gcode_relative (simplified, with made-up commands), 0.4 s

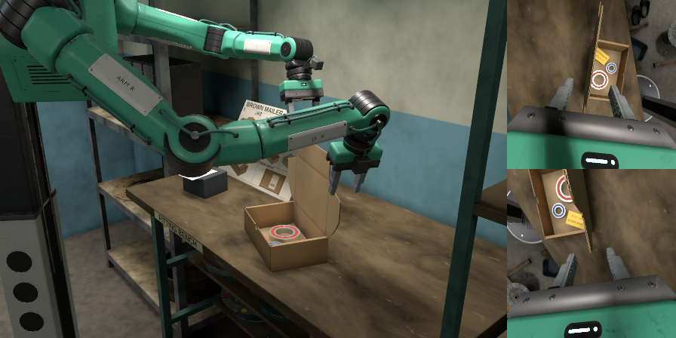R 710 -223 234, -11 32 -94, 98 22 -4, 50. L 657 10 324, 6 -42 -91, -98 -21 3, 60. Base. Camera 429 -1245 669, 6 94 -35, 100 -7 -1

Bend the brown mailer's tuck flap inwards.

T2 G91 G1 X2.4 Y-15.7 Z-33.9 A0.4 B-1.6 C0.0 S60.1
